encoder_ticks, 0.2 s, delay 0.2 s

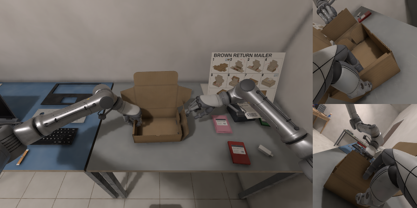R joints 28 47 -22 99 113 -71 -64, 563 -176 115, -2 49 -87, -3 87 49, 22, tips 14 23 134, 16 77 135, 7 47 80, -11 44 71. L joints 41 46 -52 109 82 -61 -35, 556 108 50, 1 -4 -100, 1 100 -4, 0, tips 17 -40 134, 18 -60 133, 8 -49 65, -11 -47 60. Torso joints 762. Base. Head 0 47. Camera 133 -1 660, 68 0 -73, 0 -100 0
2364,2579,1792,3177,3334,1246,1321,22,14,23,134,16,77,135,7,47,80,-11,44,71,2514,2574,1461,3284,2976,1360,1646,0,17,-40,134,18,-60,133,8,-49,65,-11,-47,60,762,0,0,2048,2048,2582

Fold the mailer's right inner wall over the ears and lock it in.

2358,2511,1775,3169,3318,1285,1309,23,14,23,135,16,78,135,6,47,79,-11,43,71,2512,2570,1458,3273,2979,1360,1638,0,18,-57,127,20,-48,129,7,-48,68,-11,-47,61,761,0,0,2048,2047,2582
